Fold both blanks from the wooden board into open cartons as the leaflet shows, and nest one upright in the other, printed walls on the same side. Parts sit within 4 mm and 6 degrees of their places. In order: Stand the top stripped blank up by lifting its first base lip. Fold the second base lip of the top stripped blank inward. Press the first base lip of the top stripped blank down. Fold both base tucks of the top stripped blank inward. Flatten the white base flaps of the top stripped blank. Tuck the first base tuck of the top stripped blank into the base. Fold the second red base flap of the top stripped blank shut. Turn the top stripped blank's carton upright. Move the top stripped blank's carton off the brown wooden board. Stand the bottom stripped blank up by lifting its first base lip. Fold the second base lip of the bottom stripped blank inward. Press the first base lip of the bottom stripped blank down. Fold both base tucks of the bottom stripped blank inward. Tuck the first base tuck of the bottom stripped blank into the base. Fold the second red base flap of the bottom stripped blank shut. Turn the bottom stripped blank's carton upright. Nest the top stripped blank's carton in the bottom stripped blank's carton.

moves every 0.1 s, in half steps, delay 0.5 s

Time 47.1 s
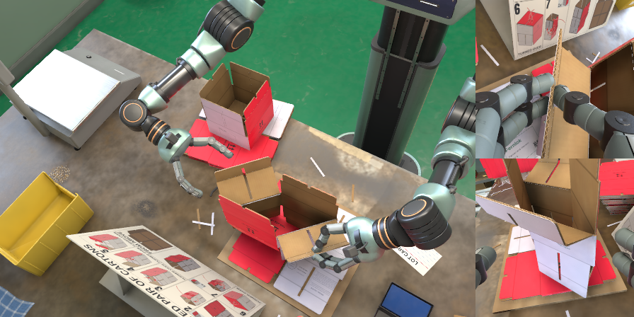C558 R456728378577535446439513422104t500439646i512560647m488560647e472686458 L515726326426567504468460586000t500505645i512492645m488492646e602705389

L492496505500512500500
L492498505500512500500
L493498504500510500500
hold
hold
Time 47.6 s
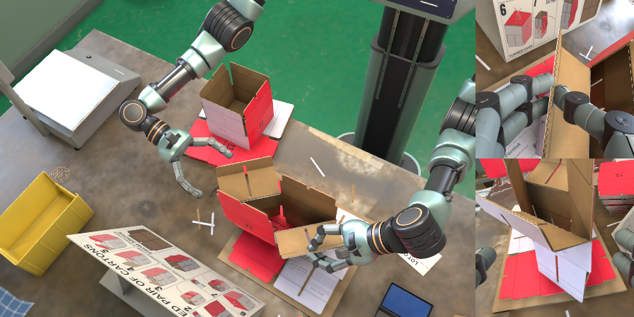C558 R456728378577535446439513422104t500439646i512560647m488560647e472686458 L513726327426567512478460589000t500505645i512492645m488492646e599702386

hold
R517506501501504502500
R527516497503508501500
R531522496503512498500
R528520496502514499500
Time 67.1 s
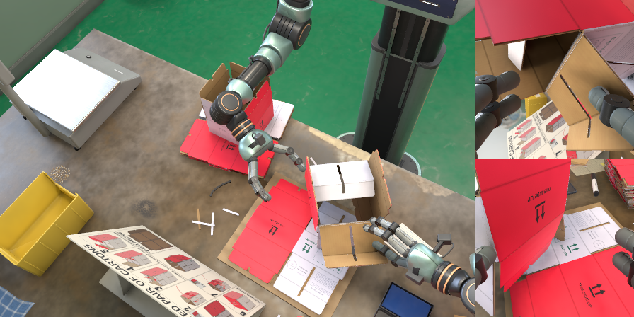C558 R498743378557544431423500437104t500439646i512560647m488560647e510717485 L547733335434535567524594475060t500539645i512462646m488462647e612692369

R471498507
R464494511 L499492503t500501500
R470492513 L501486504
R484494508 L502486506
L503486505
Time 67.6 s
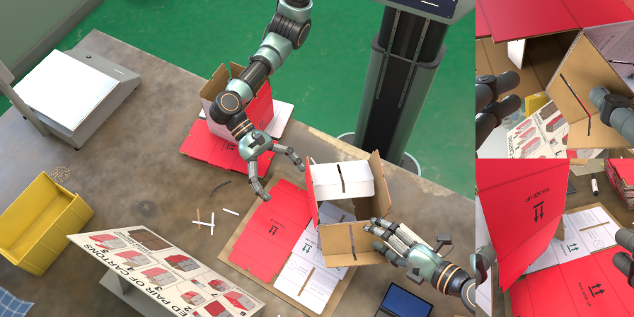C558 R498743378557544431423500437104t500439646i512560647m488560647e510717485 L547733335434535567524594475061t500540646i512462646m488462647e612692369

L503486505
L501486504t500500499
L501488504t500499500
L501486504
L501484504
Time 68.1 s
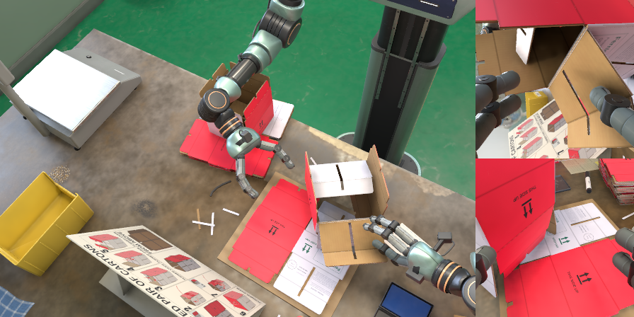C558 R491742380557544431423500437104t500439646i512560647m488560647e503716486 L547731336434535567525594475061t500540646i512462646m488462647e613693369

L500480500
L502476496
L502472492
L502466489
L501460487
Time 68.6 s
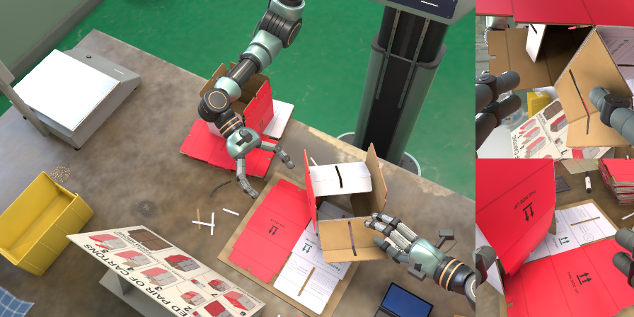C558 R491742380557544431423500437104t500439646i512560647m488560647e503716486 L547727336434535567525594475060t500539646i512462646m488462647e614694370

L503456486
L503454486
L503452486
L502458489
L501474494
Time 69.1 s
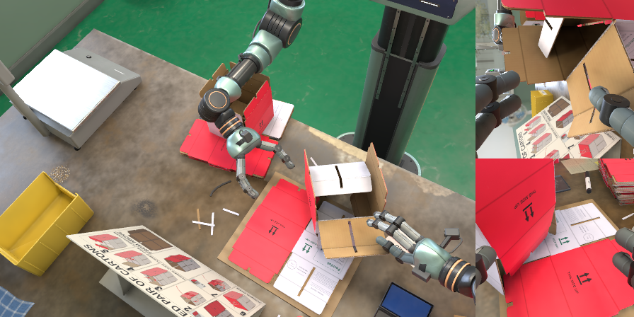C558 R491742380557544431423500437104t500439646i512560647m488560647e504716486 L547720333434535567524594475060t500539646i512462646m488462647e614693369

hold
L501498504
hold
L493498500503496493500t500494500i500506500m500506500
L472500487512486475500t500488500i500512500m500512500
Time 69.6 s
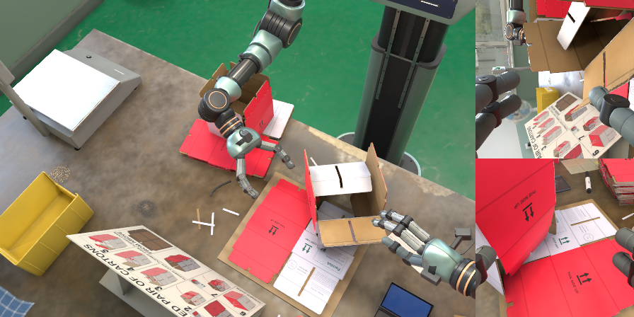C558 R491742380557544431423500437104t500439646i512560647m488560647e504716486 L547709329434535567524594475060t500539646i512462646m488462647e614688365

L454504477520476458500t500488500i500512500m500512500
L455504482524470453500t500491500
L465502494524468453500t500489497i500508498m500509498
L478498503524466456500t500496500i500504500m500505500
L488496510525464457500t500491497i500507498m500507498
L497496514523462459500t500502501i500499501m500499501
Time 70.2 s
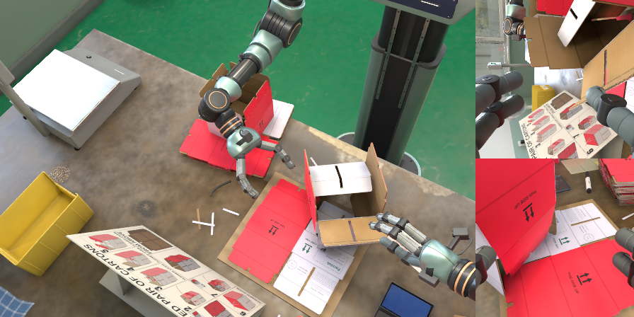C558 R491742380557544431423500437104t500439646i512560647m488560647e504716486 L545709327434537566533592481050t500534646i512467647m488467647e612686364

L503496515522460461500t500502501i500500501m500499501
L505494516525456462500m500498501
L508494516526456466500
L511492517525454469500
L513494513524452470500
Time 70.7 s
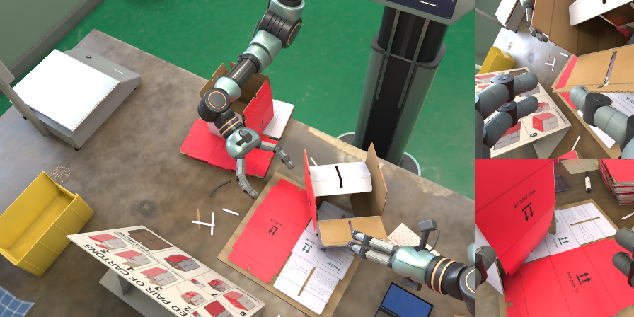C558 R491742380557544431423500437104t500439646i512560647m488560647e504716486 L536711325435552556570569517026t500521645i512478646m488479646e607686365

L514494510525450472500
L513496508527450475500
L510498508527448480500
L506502506526446481500
L499508506525446484500
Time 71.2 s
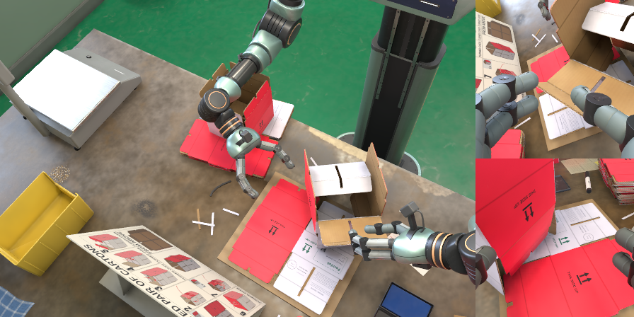C558 R491742380557544431423500437104t500439646i512560647m488560647e503716486 L537710328435563542572535560028t500523645i512478647m488478647e611695372

L493514507526446488500
L488522510527446490500
L485522510523452492500
L490512507512472497500
hold
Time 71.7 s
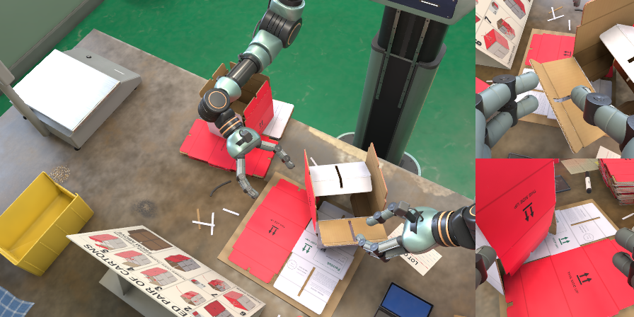C558 R491742380557544431423500437104t500439646i512560647m488560647e503716486 L540710330434570526538503592028t500523645i512478647m488478647e617701377

hold
L502504492513500501500
L502510482527500501500
L502518482527500501500
L501526490520500501500
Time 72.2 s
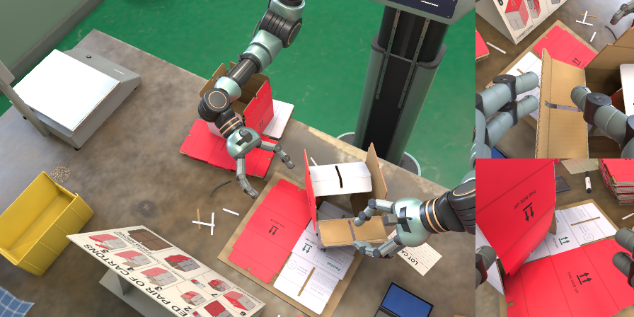C558 R491742380557544431423500437104t500439646i512560647m488560647e503716486 L537715331432572511496481598028t500523645i512478647m488478647e616706385

L501530502510500501500
L500528512
L502528518
L501526516
L499516510
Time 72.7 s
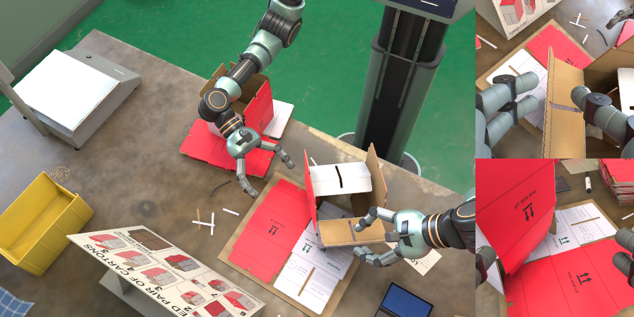C558 R491742380557544431423500437104t500439646i512560647m488560647e503716486 L537717328431569521496467594028t500523645i512478647m488478647e616703380

hold
hold
hold
Lt500496500i500504500m500504500
Lt500495500i500505500m500505500
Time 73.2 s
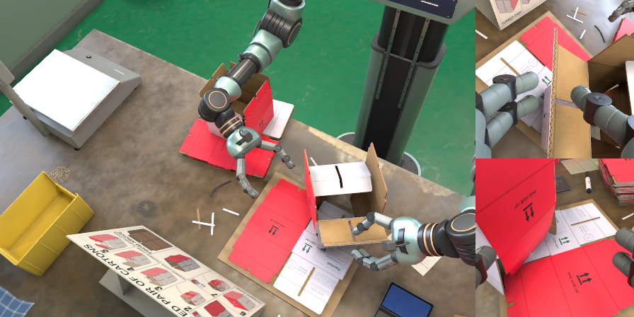C558 R491742380557544430423500437104t500439646i512560647m488560647e504716486 L537726330431568524496463593028t500523645i512478647m488478647e616705382

Lt500495500i500505500m500505500
Lt500495500i500505500m500505500
Lt500495500i500505500m500505500
Lt500495500i500505500m500505500
Lt500495500i500505500m500505500
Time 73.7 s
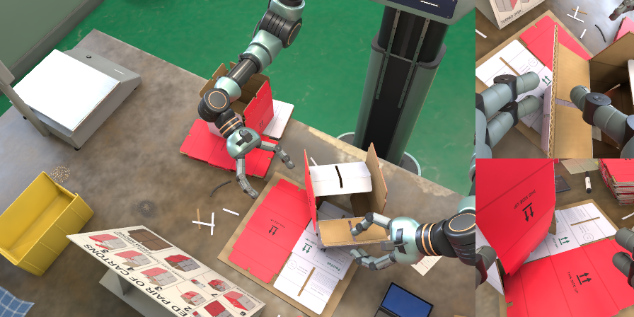C558 R491742380557544431423500437104t500439646i512560647m488560647e503716486 L536726330431568524496463593024t500521646i512480647m488480647e616705383

Lt500495500i500505500m500505500
Lt500495500i500505500m500505500
Lt500495500i500505500m500505500
Lt500495500i500506500m500506500
Lt500489494i500509496m500509496
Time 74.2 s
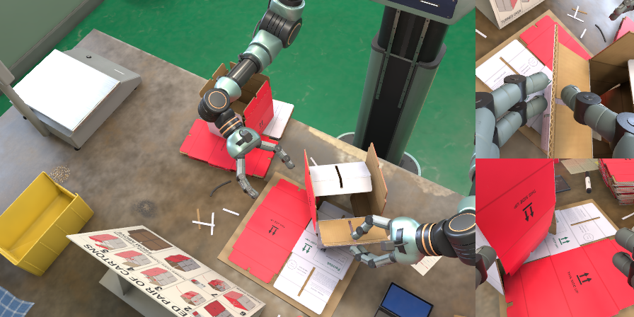C558 R491742380557544431423500437104t500439646i512560647m488560647e504716486 L536726330431568524496463593009t500513645i512487647m488487647e616705383

Lt500477486i500518490m500518490
Lt500469477i500525484m500525484
Lt500470479m500523486
Lt500470479i500526485m500524486
L500498500500498500500
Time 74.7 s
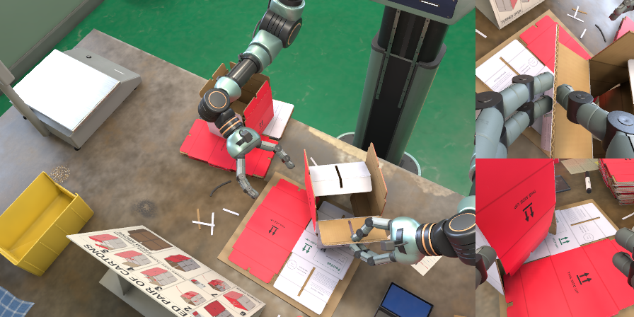C558 R491742380557544431423500437104t500439646i512560647m488560647e504716486 L536726330431568524496463593000t500508646i512492648m488492648e616705383

L489498495500492500500
L479498490500486500500
L476498489498482501500
L480498492498480501500t500474483i500524487m500521489
L488498496501480502500t500479488i500520490m500517492
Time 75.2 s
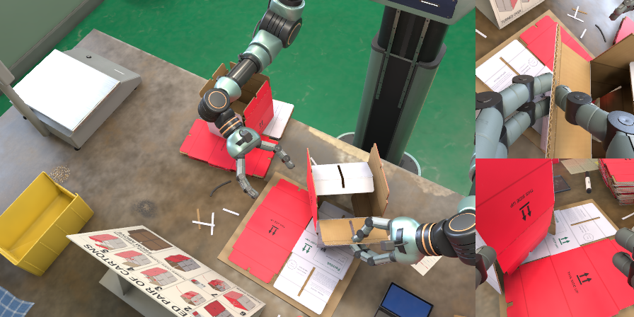C558 R491742380557544431423500437104t500439646i512560647m488560647e504716486 L536726330431568524495463593000t500506644i512493646m488494646e616705383

L496496501501480502500
L503496505500480500500
L508498509500480500500
L509498511498480501500
L508498512498480501500
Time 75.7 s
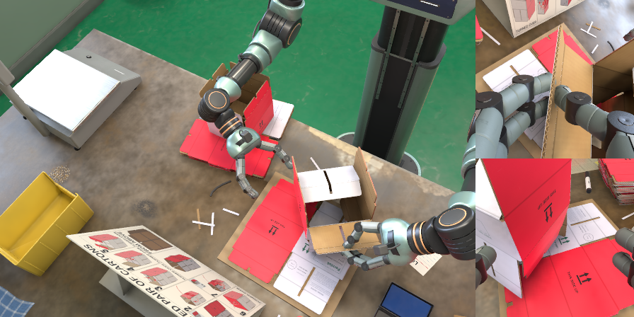C558 R491742380557544431423500437104t500439646i512560647m488560647e504716486 L531727327428568514482463591000t500506644i512493646m488494646e614706385

L509498513500480500500
L510498512500480500500
L512498514500480500500
L511498517500480500500
L511498517500482500500
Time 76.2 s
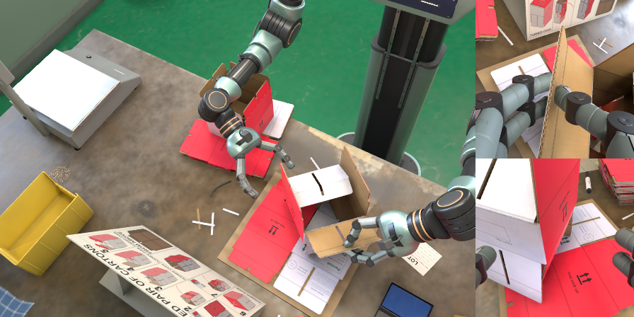C558 R491742380557544431423500437104t500439646i512560647m488560647e504716486 L532726328427568500465463586000t500506644i512493647m488494646e616710391

L512500518500482500500
L513500520500480500500
L513498520498480501500
L516498521498480501500
L515498519500482500500
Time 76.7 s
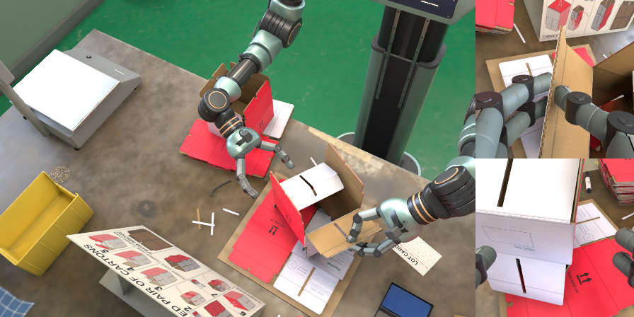C558 R491742380557544431423500437104t500439646i512560647m488560647e503716486 L535726331428568486450463578000t500506644i512492647m488494646e619714400

L509498511
hold
hold
hold
hold
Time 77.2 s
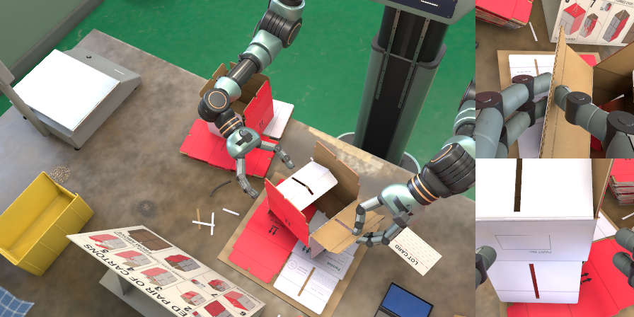C558 R491742380557544431423500437104t500439646i512560647m488560647e503716486 L539727336432568473436463567000t500506644i512492647m488494646e620717411

L501498504496496498500
L502500506492492496500
L500502507491490494500
L499502506491490494500i500521488
L501500504491490494500
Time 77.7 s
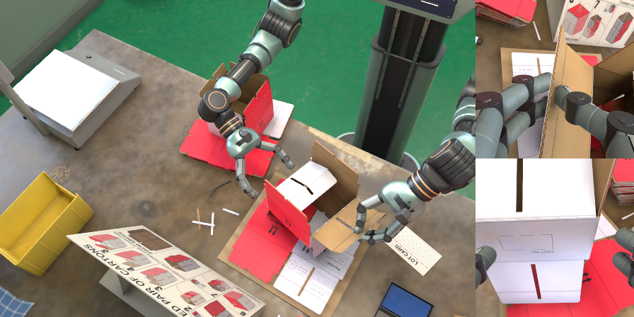C558 R491742380557544431423500437104t500439646i512560647m488560647e503716486 L539727336433568472435463566000t500506644i512492647m488494646e620718414

L501500504493490493500
hold
hold
hold
hold
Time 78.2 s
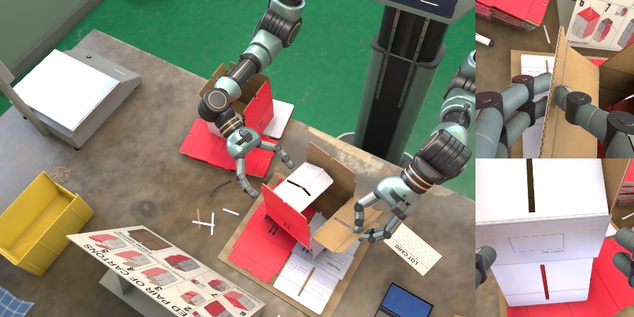C558 R491742380557544431423500437104t500439646i512560647m488560647e503716486 L539727337438569462428470563000t500506644i512492647m488494646e614718421

hold
Lt500489495i500511495m500509496
Lt500501500i500501500m500501500
Lt500501500i500499500m500499500
Lt500502500i500497500m500498500
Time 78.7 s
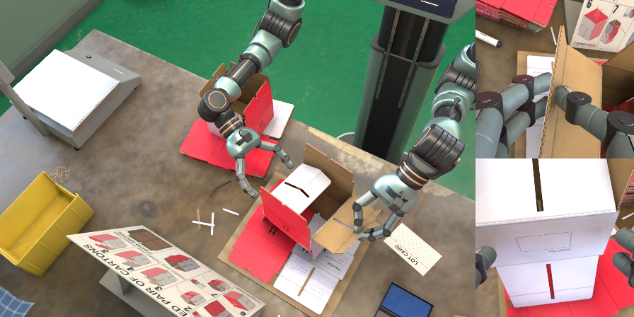C558 R491742380557544431423500437104t500439646i512560647m488560647e503716486 L539727337442570459425474561000t500506644i512492647m488494646e610718425

Lt500503499i500496499m500496499
Lt500508500i500492500m500491500
Lt500512500i500490500m500489500
Lt500509501
hold
hold
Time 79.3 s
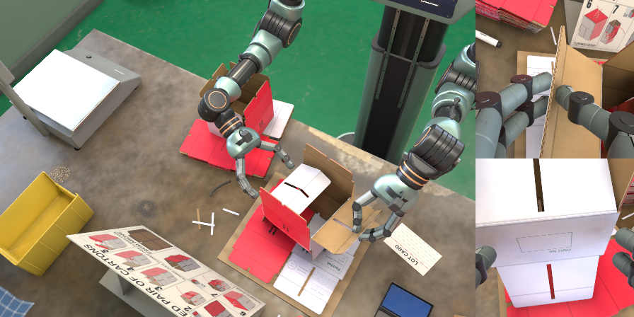C558 R491742380557544431423500437104t500439646i512560647m488560647e503716486 L539727337442570459425474561001t500509645i512490647m488492647e610718425

Lt500501500
hold
hold
R504500502 L506486498t500508500i500492500m500492500
R508500502500498500500 L510470493t500517500i500484500m500484500
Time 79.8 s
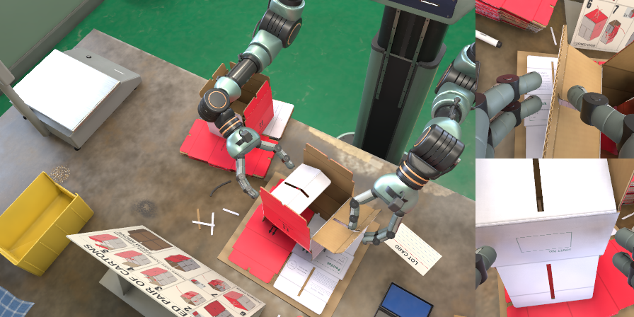C558 R491742380557544431423500437104t500439646i512560647m488560647e503716486 L539727337442570459425474561023t500520645i512480647m488480647e610718425

R510500501 L514454488t500517500i500484500m500483500
R507500500500498500500 L517450486502502499500
R508502502 L526470485515514497500
R508502502500498500500 L533496485529528497500
R510502501500498500500 L541512485539532498500
R509500499500498500500 L540516488545532499500
R506500501 L532518494546528501500
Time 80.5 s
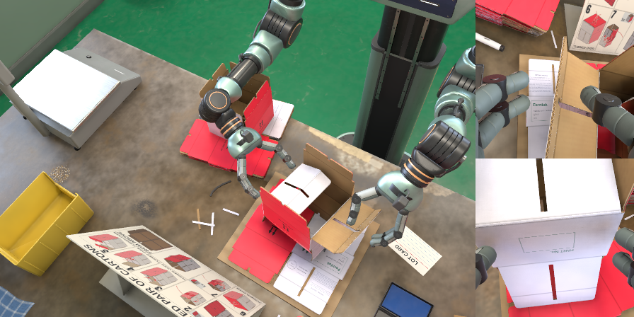C558 R492743380558544431423500436104t500439646i512560647m488560647e504716486 L540722336442570458425474561050t500534645i512467647m488468647e611718421

L526522495550526503500
L519526497552522509500
L513528498551516512500
L506534498550508518500
L499544498550502522500
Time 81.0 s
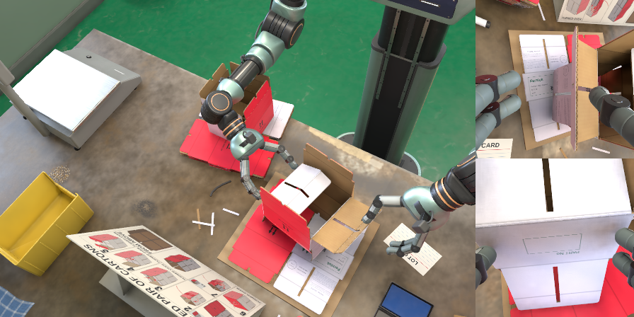C558 R494744380559544432424500435104t500439646i512560647m488560647e505716485 L549721333438578493439458567060t500539645i512463647m488462647e628712394

L490554507547498524500
L481560515541494526500
L482548517529492519500
L492520510
hold
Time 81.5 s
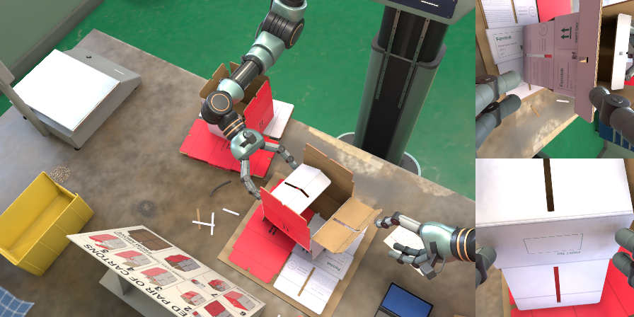C558 R494744380559544432424500434104t500439646i512560647m488560647e505716485 L553729332433563539456424548060t500539645i512462647m488462647e628703379

hold
hold
L501500502500500500500
R503498501 L498498504
R507498496 L492492513
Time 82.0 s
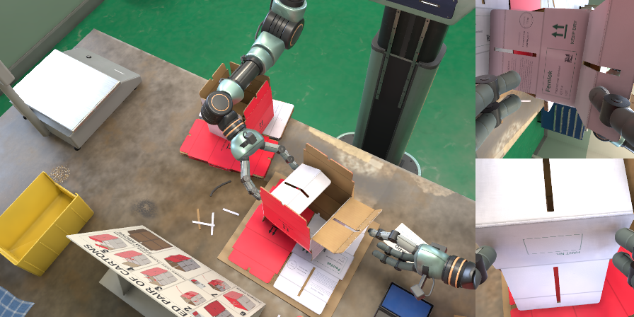C558 R494744380559544432424500434104t500439646i512560647m488560647e505716485 L549740334422535553471406519060t500539645i512462647m488462647e622701377

R510498493 L485486522
R508498495 L482476524
R504498499 L482470524
L480472525
L478478524
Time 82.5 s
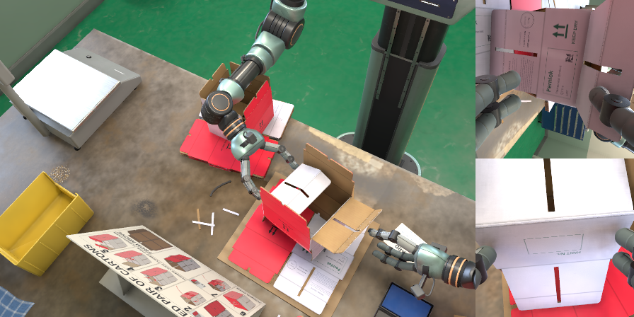C558 R494744380559544432424500434104t500439646i512560647m488560647e505716485 L549740334422535552471406519060t500539645i512462647m488462647e622701377

L474484526500502500500
L473488528500504500500
L473492528500508500500
L473498528500512500500
Rt500500499 L473502528500514500500t500497500
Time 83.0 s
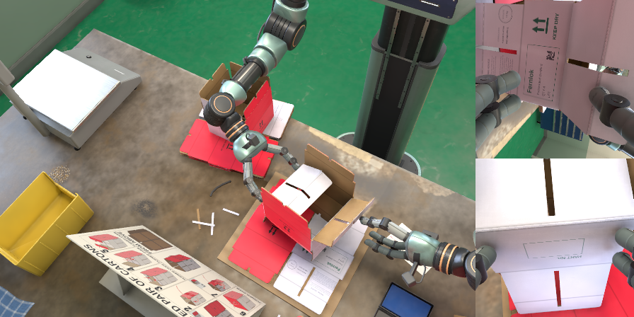C558 R495744379559544432425500434104t500439646i512560647m488560647e506716484 L544734340423536552470407520060t500539645i512462647m488462647e623705382

L476506525500512500500t500495500
L485504517
L497502507499502498500t500492500
hold
Lt500498500
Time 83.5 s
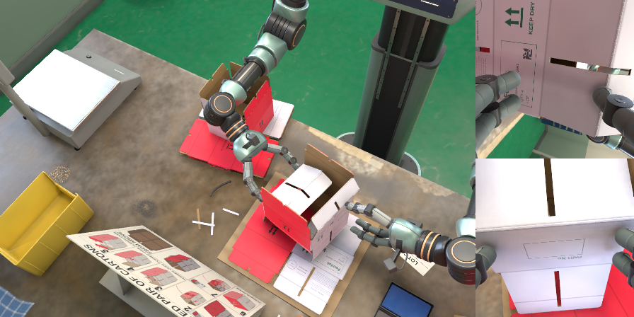C558 R495744379559544432425500434104t500439646i512560647m488560647e506716484 L537732347426535557472406521063t500543645i512462647m488462647e617706384

Lt500501500
Lt500502500
Lt500502500
hold
hold
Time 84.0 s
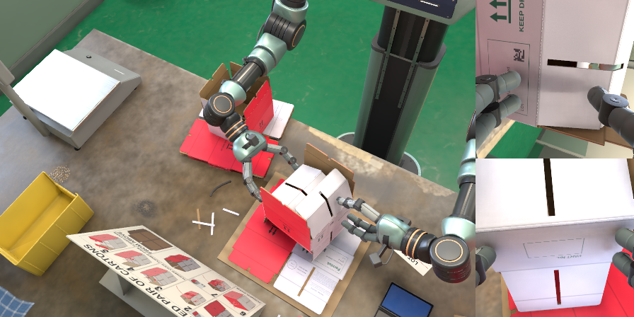C558 R495744379559544432424500434104t500439645i512560647m488560647e506716484 L534733350429535561473406523058t500537646i512462647m488462647e613706385

L501498502
hold
R503496501 L498500501500502500500
R505496497 L493506504501508502500
R508496495498502501500 L490510507501512502500
L491506508
R503498501 L494502509496504498500
L495500511491502494500
R499498506 L497500509489500490500
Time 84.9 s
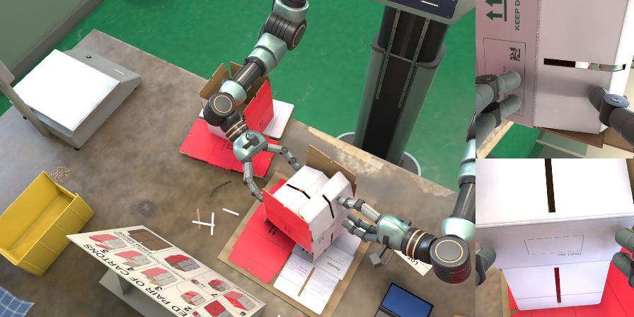C558 R495744379559544432424500434104t500439645i512560647m488560647e506716484 L533733350429535561473406523059t500539646i512462647m488462647e613706384

R492498513t500500501
R488498515
R492498510
hold
hold
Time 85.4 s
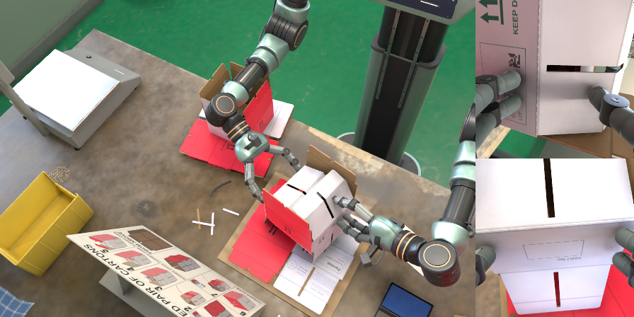C558 R496744377558544431424500435105t500439645i512560647m488560647e508716483 L531735352434538565473407527059t500539646i512462647m488462646e609704383

R503478501498500501500t500502500i500497500m500497500
R504458499497500502500t500511500i500489500m500489500
R508452497496500501500t500512500i500488500m500488500
R509452496493500500500i500488500m500488500
R509452492491500501500t500505499i500488500m500488500 L501498502
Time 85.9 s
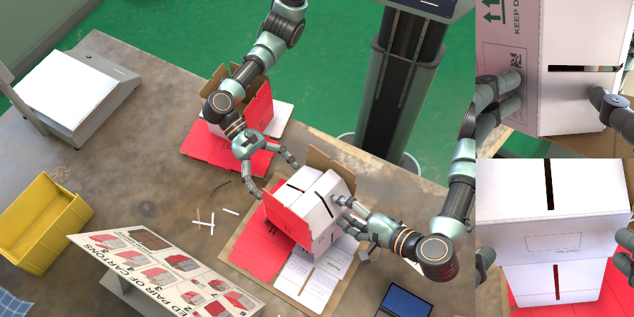C558 R494743380558544431424500435105t500438646i512560647m488560647e506716485 L531735352435541564471409529060t500539646i512462647m488462647e609705384

R510454489491500501500t500504500i500488500m500488500
R510454489489500502500t500505500i500495500m500495500
R510454489487500502500t500508500i500495500m500495500
R506454491484500501500t500509500
R504454492482502502500t500501500i500496500m500496500
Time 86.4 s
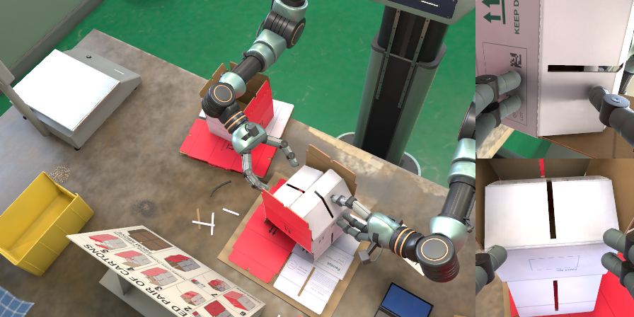C558 R495734379558541430424497435082t500449646i512548646m488548646e506716486 L531735352435541564471409529060t500539646i512462647m488462647e609705384

R508460487484502501500t500512498i500488498m500488498
R518466481484502501500t500504500i500497500m500497500
R526476474487502502500t500516498i500491499m500491499
R533488471491502501500t500498501i500506501m500506501
R535494470494502502500
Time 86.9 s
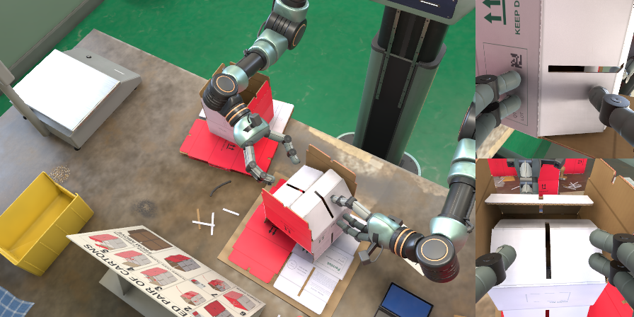C558 R497722375557534426424488436062t500458646i512537647m488538647e507716485 L531735352435541564471409529060t500539646i512462647m488462647e609705384

R535498470496502501500
R533500471496502501500m500503500
R532502472
R521500484497500499500
R508498497
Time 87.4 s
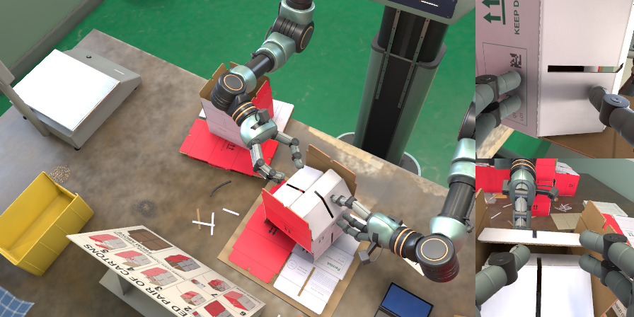C558 R502714369555525421423479440043t500470645i512529646m488529646e513717480 L531735352435541564471409529060t500539646i512462647m488462647e609705384

hold
R499498503
hold
hold
R501510504 L501496504
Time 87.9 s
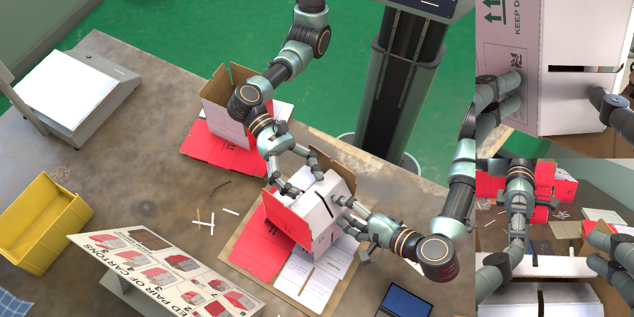C558 R511714361554523419422477442056t500463646i512536647m488536647e522717473 L531735352435541564471409529060t500539646i512462647m488462647e609705384

R500520507501500502500 L501494504
R498522508 L499496506500502500500
R497518507
R498516504
R499516503501500502500 L501498502499500498500
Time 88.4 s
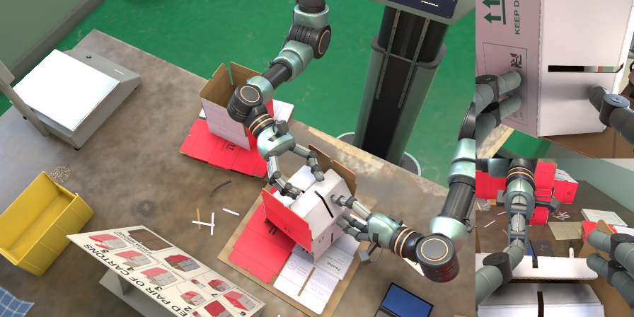C558 R511714361554522419422477442056t500463646i512536647m488536647e522717473 L531735352435541564471409529060t500539646i512462647m488462647e609705384

R501516502504502502500
R501514502504502502500
R501508502
hold
R501498502
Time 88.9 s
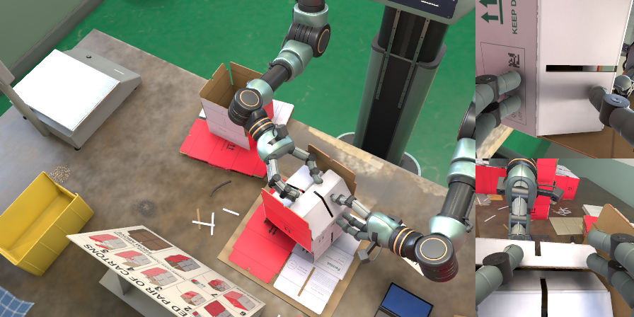C558 R510720362554523419422477441056t500463646i512536647m488536647e522717475 L531735353435541564471409529060t500539646i512462647m488462647e608704384

Rt500499499
hold
R502500503501500502500 L501498504499500498500
R502506503502500503500 L501498504498498497500
R503512501504500502500t500500501 L499498506
